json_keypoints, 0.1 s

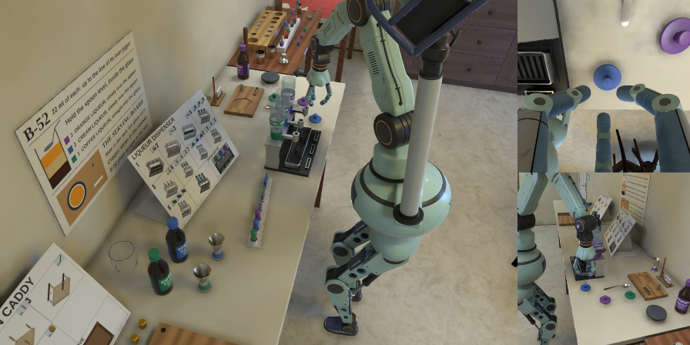R 289 -348 104, 0 1 -100, -50 -87 -1, 36, tips 0 -27 146, 23 13 146, -22 13 146. Base. Camera 112 1165 1094, 20 -71 -68, -96 -27 0
{"arm": {"points": [288.7, -349.3, 223.6, 302.6, -323.4, 103.9, 274.6, -372.3, 103.3], "thumb": [0.0, -26.6, 146.5], "index": [22.6, 13.3, 146.2], "middle": [-22.4, 12.7, 146.3]}, "base": [0.0, 0.0, 0.000]}

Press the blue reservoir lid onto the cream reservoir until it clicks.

{"arm": {"points": [288.1, -351.9, 212.0, 302.5, -326.8, 92.2, 274.2, -376.1, 91.9], "thumb": [0.0, -26.8, 146.5], "index": [22.8, 13.3, 146.1], "middle": [-23.1, 12.8, 146.3]}, "base": [0.0, -0.1, 0.000]}
